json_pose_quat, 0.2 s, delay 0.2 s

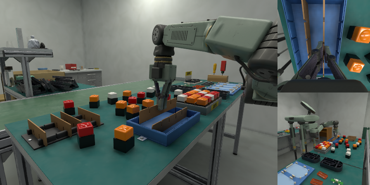R 504 216 75, -1 6 -100, 100 3 -1, 2. Base. Camera 189 689 241, 65 -73 -21, -74 -67 0
{"arm": {"position": [0.504, 0.216, 0.075], "rotation": [0.023, -0.697, -0.717, -0.017], "gripper": 0.002}, "base": [0.000, 0.000, 0.000]}

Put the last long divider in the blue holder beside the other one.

{"arm": {"position": [0.504, 0.215, 0.069], "rotation": [0.023, -0.700, -0.713, -0.017], "gripper": 0.000}}
